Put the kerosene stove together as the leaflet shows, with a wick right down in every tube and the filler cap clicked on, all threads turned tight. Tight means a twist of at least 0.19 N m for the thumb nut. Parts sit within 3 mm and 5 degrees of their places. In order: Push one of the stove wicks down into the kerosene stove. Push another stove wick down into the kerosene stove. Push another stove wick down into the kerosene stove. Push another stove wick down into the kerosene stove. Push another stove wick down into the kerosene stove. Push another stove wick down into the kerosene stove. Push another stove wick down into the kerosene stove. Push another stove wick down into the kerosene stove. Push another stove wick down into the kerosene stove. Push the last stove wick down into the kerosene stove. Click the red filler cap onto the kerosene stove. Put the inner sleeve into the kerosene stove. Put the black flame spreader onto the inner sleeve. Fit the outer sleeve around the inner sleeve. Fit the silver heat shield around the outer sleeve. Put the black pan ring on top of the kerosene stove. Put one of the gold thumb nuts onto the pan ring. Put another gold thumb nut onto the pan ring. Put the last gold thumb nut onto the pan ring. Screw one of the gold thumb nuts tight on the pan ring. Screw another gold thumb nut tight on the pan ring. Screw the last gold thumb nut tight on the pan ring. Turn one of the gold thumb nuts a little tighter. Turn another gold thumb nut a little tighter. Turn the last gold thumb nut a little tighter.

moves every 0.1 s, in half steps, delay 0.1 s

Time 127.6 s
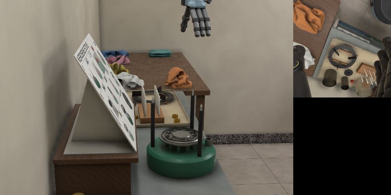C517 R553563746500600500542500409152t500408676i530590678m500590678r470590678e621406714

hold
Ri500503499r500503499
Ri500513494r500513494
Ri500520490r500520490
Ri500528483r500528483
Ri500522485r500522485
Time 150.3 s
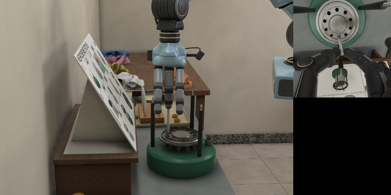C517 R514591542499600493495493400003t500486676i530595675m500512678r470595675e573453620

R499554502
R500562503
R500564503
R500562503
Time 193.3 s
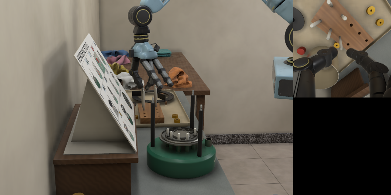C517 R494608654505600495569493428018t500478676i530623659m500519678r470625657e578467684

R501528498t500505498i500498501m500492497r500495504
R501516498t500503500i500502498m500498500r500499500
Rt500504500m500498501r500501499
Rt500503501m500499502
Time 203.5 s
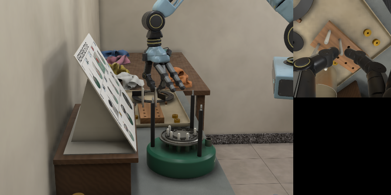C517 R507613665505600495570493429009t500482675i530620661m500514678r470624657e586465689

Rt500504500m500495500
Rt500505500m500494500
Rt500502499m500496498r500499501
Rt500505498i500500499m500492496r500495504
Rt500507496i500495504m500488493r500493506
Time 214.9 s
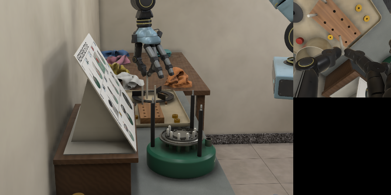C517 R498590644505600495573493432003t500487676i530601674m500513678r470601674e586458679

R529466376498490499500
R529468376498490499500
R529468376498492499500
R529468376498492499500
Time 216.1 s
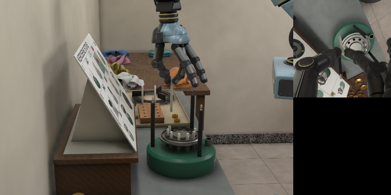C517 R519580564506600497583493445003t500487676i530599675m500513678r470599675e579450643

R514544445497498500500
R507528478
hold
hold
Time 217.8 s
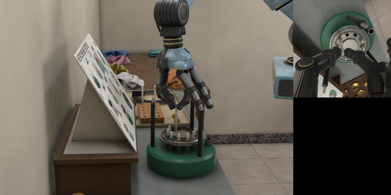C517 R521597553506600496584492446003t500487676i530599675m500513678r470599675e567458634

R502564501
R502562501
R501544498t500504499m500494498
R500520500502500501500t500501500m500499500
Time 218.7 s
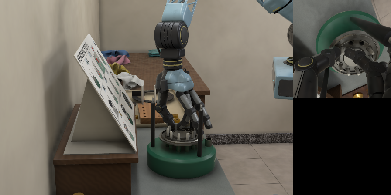C517 R521612553506600497584493446006t500485676i530599675m500515678r470599675e559465630

Rt500496500m500503500
Rt500496500m500501500
Rt500496500m500499500
hold
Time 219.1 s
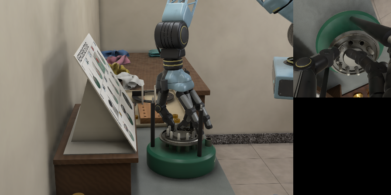C517 R521612553506600497584493446012t500482676i530599675m500518678r470599675e559465630

hold
R500468500
R499432504
R499400522500504500500i500512493r500511493
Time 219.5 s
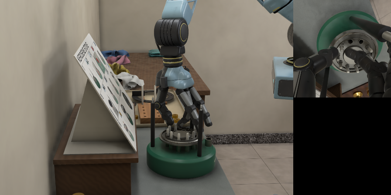C517 R521605554506600497584493446013t500480676i530599675m500517678r470599675e562462632

R495390546500510500500t500498500i500515491m500503500r500518488
R492406580498516499500i500514491r500519487
R490430608498522499500i500510493r500515489
R485456627500526497500i500506495r500509493
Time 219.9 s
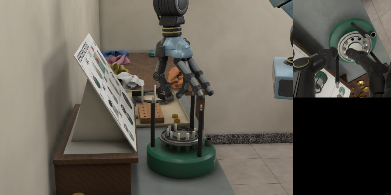C517 R519587566505600495579493439017t500479676i530614666m500519678r470617663e575453639

R486472633501528498500r500505496
R486486636501528498500i500505496r500503498
R486492636501528498500i500505496e545488550
R486498636501528498500i500505496
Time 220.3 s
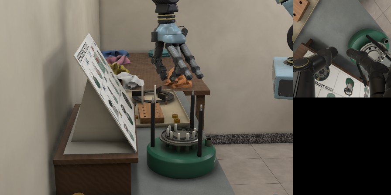C517 R516582594504600494565493424018t500478676i530617664m500519678r470624657e589446650

R486500636501528498500i500505496r500501499
R486502633503526500500i500505495
R485506635502526501500i500504496
R486516633502526501500i500504496r500502498
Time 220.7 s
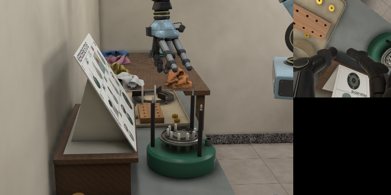C517 R513582623503600494548493413018t500478676i530621660m500519678r470623658e596445660

R487526631501524498500i500503497
R485540627501520498500
R486552623502518501500
R488566617502516501500i500503497
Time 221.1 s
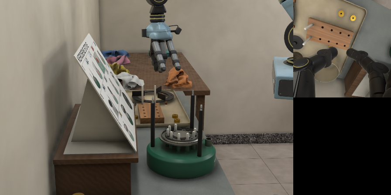C517 R509589651503600493533492406018t500478676i530620661m500519678r470623659e597448670

R490574605502512501500
R489572587502508501500i500503497
R493560565502506501500i500503497
R497534533i500503497r500503497
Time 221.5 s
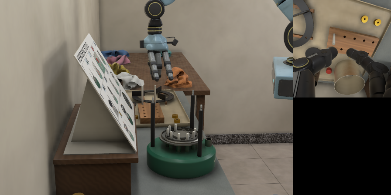C517 R507605673502600492524492403018t500478676i530618663m500519678r470623659e591459685

R500512507i500503497
hold
hold
R497516500
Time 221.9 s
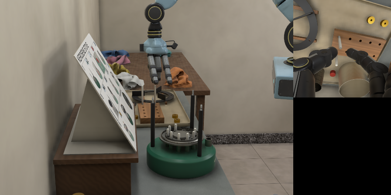C517 R506606674502600493524493403018t500478676i530616665m500519678r470622659e591460685

R498528499t500501500i500509492m500499500r500502498
R498534499m500498500
R500528500t500504499i500506495m500494498r500499500
R500516500t500502500i500506494m500498500r500503497
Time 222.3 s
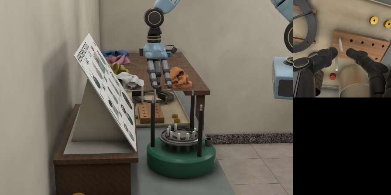C517 R506612674502600493524493403016t500479676i530619662m500518678r470621660e588462686

Rt500504501m500496501
Rm500498501
Rt500504500m500496500
Rt500506500m500495500
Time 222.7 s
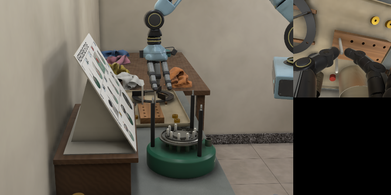C517 R506613674501600493524493403009t500482676i530619662m500514678r470621661e587463687

Rt500506500m500495500
Rt500501499m500498499
Rt500503498i500504497m500494497r500502498
Rt500505497i500499500m500489495r500498501
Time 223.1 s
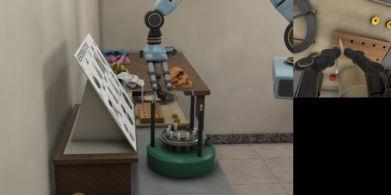C517 R506613674501600493524493403005t500485676i530619662m500513679r470621661e587463687

Rt500507497i500495504m500488495r500494505
R500488500t500508497i500492506r500493505
R501470498i500492506r500495504
R502442497i500492506r500496503
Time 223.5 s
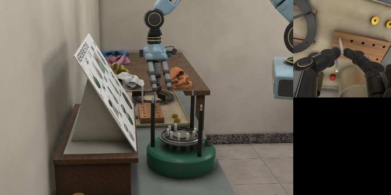C517 R506611674502600493524493403003t500485676i530615665m500511678r470612667e587462686

R503422487i500492505r500494504
R507420455501498498500i500492505r500497502
R513432417
R517452389500498500500i500495503r500499501
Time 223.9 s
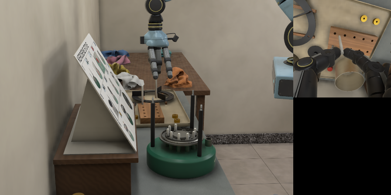C517 R507596668502600494525493403003t500485676i530605672m500511678r470607671e594455681

R519464381
R521472380498498499500
R521472377i500498501r500501499
R521472377498498499500e507478452
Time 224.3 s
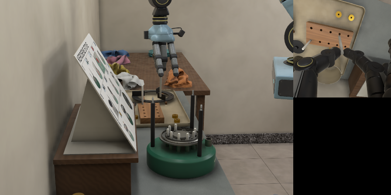C517 R512588642501600494526494404003t500485676i530601674m500511678r470607671e598446667

R518470378r500501499e507482452
R520472379498498499500i500499500r500497502e505484451
R520470379e502486451
R520470379500498500500i500498500r500496502e501486453
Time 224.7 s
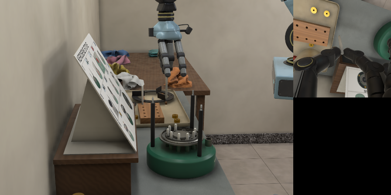C517 R517582616502600494527494404003t500485676i530599675m500511678r470606671e600442655

R520472379i500497501r500499500
R519480376498498499500i500496502r500499500
R519488376r500497501
R521500377498498499500r500495502
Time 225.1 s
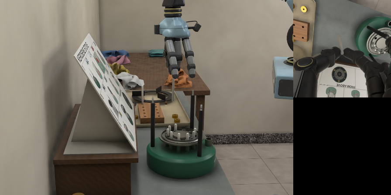C517 R521577590502600494528494404003t500485676i530596676m500511678r470603673e599440645

R521512377
R520524379r500495502
R518532388497498500500
R513540414
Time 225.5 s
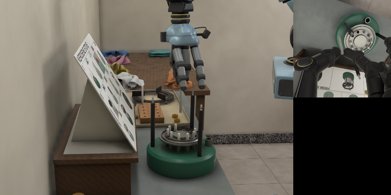C517 R526580564503600494529494404003t500485676i530595676m500511678r470597675e591442635

R510542447
R505528476
hold
hold
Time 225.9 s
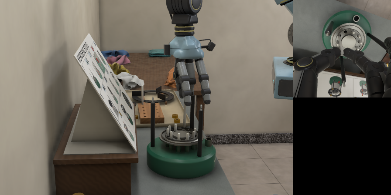C517 R528587553502600494529493405003t500486676i530595676m500511678r470596676e583446629

hold
hold
hold
R498502499
R498506499
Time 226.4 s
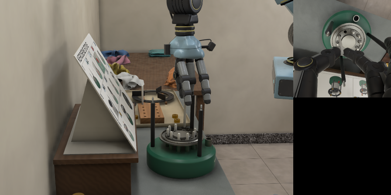C517 R528587554502600493530493405003t500485676i530595676m500511678r470596676e583446629

R498510499
R500514500
R500520500
R500528500
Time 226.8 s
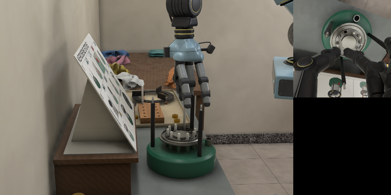C517 R527590553502600493529493405003t500485676i530595676m500511678r470596676e581447628

R502540501
R500552503
R500562500
R502566501
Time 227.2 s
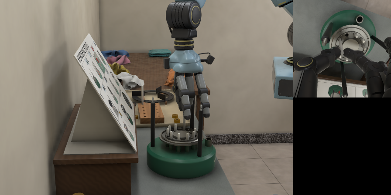C517 R527599554502600493529493405003t500485676i530595676m500511678r470596676e576451627

R502562501
R500554503t500505498m500491497
R502532501t500502499m500497499
Rt500499500m500501500
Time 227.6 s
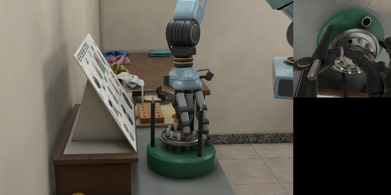C517 R527612554503600493529493405003t500485676i530595677m500512678r470596676e568456623

R502500501
Rt500499500m500501500
R500500500
Rt500496500m500503499
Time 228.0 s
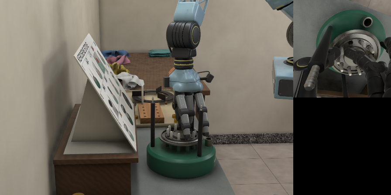C517 R527612554502600493529493405006t500485676i530595677m500514678r470596676e568457623

Rt500495500m500504499
Rt500494500m500503500
hold
Rt500495501
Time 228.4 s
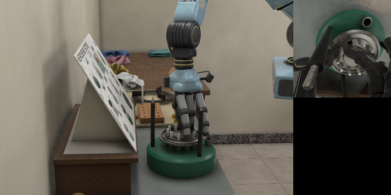C517 R527612554502600493529493405012t500482675i530595677m500517678r470596676e568457623

Rt500496501m500499500
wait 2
Rt500498501
R500484500
R500454500
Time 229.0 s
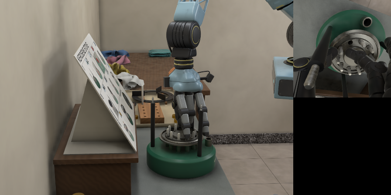C517 R527612554502600493529493405014t500479675i530595677m500516678r470596676e568457623

R497424513500504500500t500501500i500511494m500501500r500511494
R492404537500508500500t500502500i500517491r500517491
R480418568500516500500t500501500i500517490m500503500r500517490
R472454602501526498500t500499500i500516489r500515490
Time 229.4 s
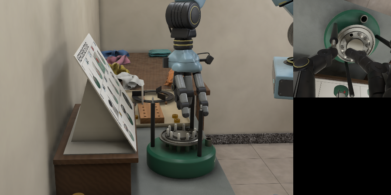C517 R526595559501600493525493404015t500479676i530607670m500517678r470608669e577450628

R465484622501532498500t500499500i500512491r500513490
R463498628501532498500i500511491r500510492
R465500627500532500500r500506495
R467500626500532500500
